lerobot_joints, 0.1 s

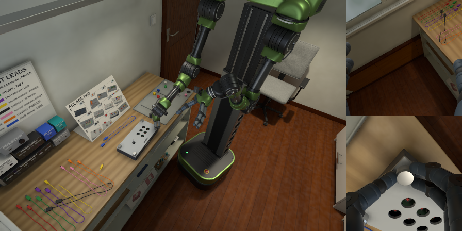R joints -11 15 56 -33 -93 -53, 494 -201 61, 1 1 -100, 36 93 2, 15, tips 0 -17 144, 12 15 145, -12 15 145. L joints 0 8 133 34 -98 69, 597 166 522, 85 5 -53, -16 -93 -34, 126, tips 0 75 145, 12 -75 147, -12 -74 146. Torso joints 825. Base. Camera 1092 574 1184, -49 -50 -72, -76 65 7
{"right_j1.pos": -10.8, "right_j2.pos": 14.9, "right_j3.pos": 55.9, "right_j4.pos": -32.6, "right_j5.pos": -93.2, "right_j6.pos": -53.0, "right_grip.pos": 12, "right_thumb_x.pos": 0.0, "right_thumb_y.pos": -17.3, "right_thumb_z.pos": 144.3, "right_index_x.pos": 11.5, "right_index_y.pos": 15.0, "right_index_z.pos": 145.3, "right_middle_x.pos": -11.5, "right_middle_y.pos": 15.3, "right_middle_z.pos": 145.2, "left_j1.pos": -0.1, "left_j2.pos": 8.2, "left_j3.pos": 132.9, "left_j4.pos": 34.3, "left_j5.pos": -97.8, "left_j6.pos": 68.8, "left_grip.pos": 100, "left_thumb_x.pos": 0.0, "left_thumb_y.pos": 75.1, "left_thumb_z.pos": 145.3, "left_index_x.pos": 11.5, "left_index_y.pos": -74.5, "left_index_z.pos": 146.6, "left_middle_x.pos": -11.5, "left_middle_y.pos": -74.3, "left_middle_z.pos": 146.1, "t1.pos": 825.1, "forward.pos": 0.0, "left.pos": 0.0, "turn_left.pos": 0.0}

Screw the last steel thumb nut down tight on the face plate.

{"right_j1.pos": -6.5, "right_j2.pos": 22.1, "right_j3.pos": 45.1, "right_j4.pos": -15.1, "right_j5.pos": -104.2, "right_j6.pos": -22.0, "right_grip.pos": 0, "right_thumb_x.pos": 0.0, "right_thumb_y.pos": -3.1, "right_thumb_z.pos": 139.0, "right_index_x.pos": 11.5, "right_index_y.pos": 7.5, "right_index_z.pos": 142.7, "right_middle_x.pos": -11.5, "right_middle_y.pos": 6.8, "right_middle_z.pos": 142.6, "left_j1.pos": -0.1, "left_j2.pos": 8.3, "left_j3.pos": 132.8, "left_j4.pos": 34.3, "left_j5.pos": -97.8, "left_j6.pos": 68.8, "left_grip.pos": 100, "left_thumb_x.pos": 0.0, "left_thumb_y.pos": 74.5, "left_thumb_z.pos": 145.2, "left_index_x.pos": 11.5, "left_index_y.pos": -74.4, "left_index_z.pos": 146.7, "left_middle_x.pos": -11.5, "left_middle_y.pos": -74.3, "left_middle_z.pos": 146.2, "t1.pos": 825.0, "forward.pos": 0.2, "left.pos": 0.1, "turn_left.pos": 0.0}
